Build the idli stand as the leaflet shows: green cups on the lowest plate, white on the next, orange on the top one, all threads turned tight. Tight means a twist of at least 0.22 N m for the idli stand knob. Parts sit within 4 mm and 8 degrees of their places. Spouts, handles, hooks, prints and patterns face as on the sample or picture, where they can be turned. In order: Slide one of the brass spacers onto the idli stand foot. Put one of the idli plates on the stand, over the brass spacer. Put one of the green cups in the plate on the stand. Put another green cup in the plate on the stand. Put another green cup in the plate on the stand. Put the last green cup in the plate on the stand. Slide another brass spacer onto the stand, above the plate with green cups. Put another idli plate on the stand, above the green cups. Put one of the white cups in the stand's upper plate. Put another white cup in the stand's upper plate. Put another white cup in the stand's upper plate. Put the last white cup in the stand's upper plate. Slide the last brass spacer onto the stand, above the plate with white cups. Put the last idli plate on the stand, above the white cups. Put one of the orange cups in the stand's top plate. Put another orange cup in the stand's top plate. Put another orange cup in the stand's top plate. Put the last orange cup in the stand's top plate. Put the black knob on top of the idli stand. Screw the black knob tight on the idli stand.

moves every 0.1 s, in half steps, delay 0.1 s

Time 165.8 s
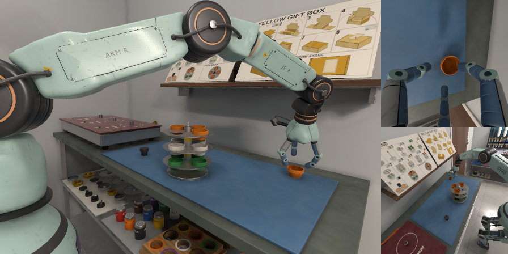C509 R589547413510593535597482519060t500462646i533519646m467519647e504465365

hold
hold
hold
R500502502t500511500i490494500m510494500
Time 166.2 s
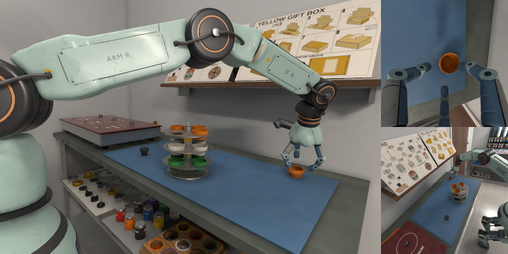C509 R590548413510593535596482519060t500462646i533519646m467519647e505467364

R500506502
R500508500t500512500i490494500m511494500
R500508500t500509500i492496500m508496500
R500508500t500504499i495498498m505497498
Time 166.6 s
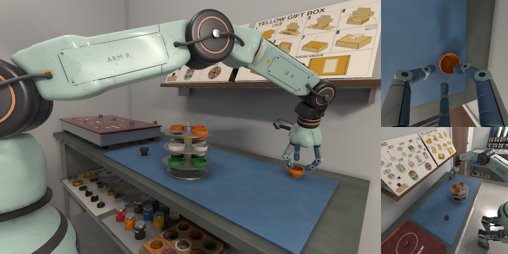C509 R590549413511593535596482520039t500473646i524513647m476514647e505467365

R500508502t500504500i496498500m504498500
R500508502t500501499i498499499m502498499
R500510500t500504499i495497498m505497498
R500518500t500501500i500499500m501499500
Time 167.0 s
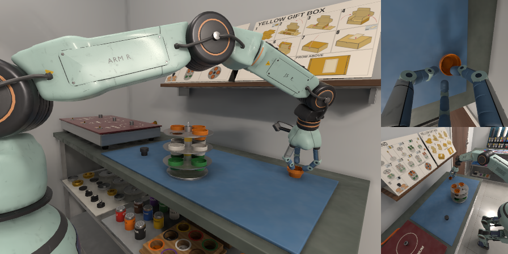C509 R590551414511593535596482520027t500479646i518511646m482511646e505468365

R500526500t500503499i497498499m504498499
R500522500t500501501i500500502m500500502
R500516500t500501500i499500500m501499500
R500508500t500500501i500501501m499501501
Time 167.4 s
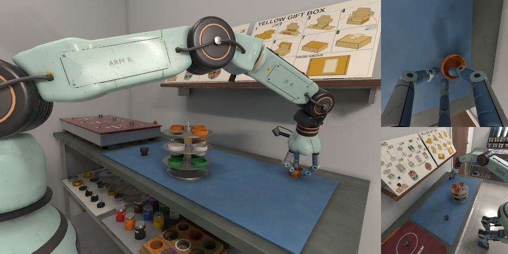C509 R590555413510593535596482520020t500481645i516509645m485509645e506471365

Ri500500501
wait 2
Rt500504500i495497500m504498500
hold
Rt500504500i495497499m504497500
